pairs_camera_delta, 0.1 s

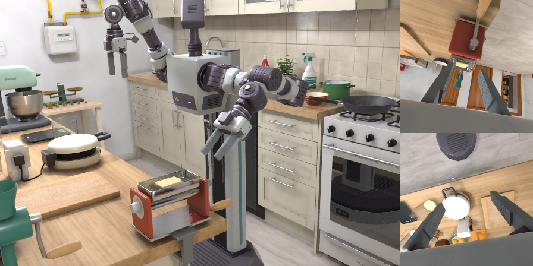R -325 -238 1654, 4 96 28, 58 20 -79, 104. L 31 65 1211, -58 77 -25, 59 19 -79, 54. Camera 582, -4 -96 -27

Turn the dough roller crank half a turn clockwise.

R: position x=-1 y=+0 z=+0 rotation rx=-0.1 ry=+0.0 rz=+0.0 | L: position x=+36 y=+26 z=+30 rotation rx=-2.8 ry=-0.7 rz=+4.7
